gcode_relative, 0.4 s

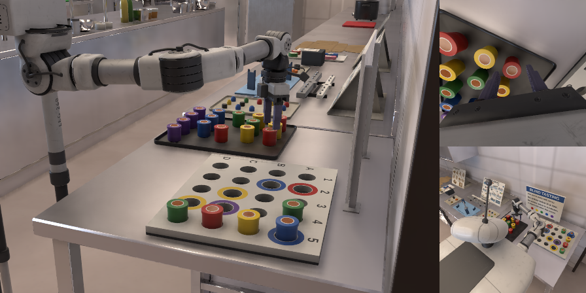R 737 324 73, -1 0 -100, 59 -81 -1, 56. Base. Camera 1018 -998 487, -29 89 -34, 95 32 2

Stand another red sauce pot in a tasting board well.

G91 G1 X0.5 Y0.7 Z-7.9
